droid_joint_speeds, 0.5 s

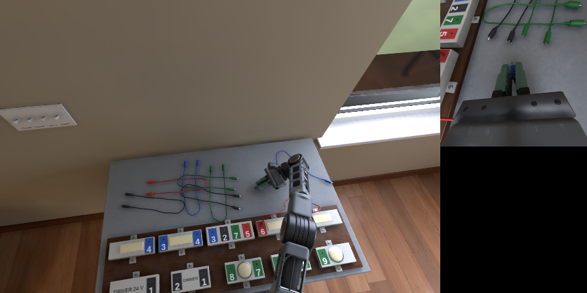R joints 26 66 50 46 105 48, 586 -113 27, -16 86 -49, 98 19 1, 11. Torso joints 405. Base. Camera 190 156 1003, 54 -11 -84, -16 -99 2

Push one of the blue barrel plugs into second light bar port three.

[-0.18, -0.51, -0.07, -0.30, -0.42, 0.08, 1.00, 0.000, 0.000, 0.000, 0.000]
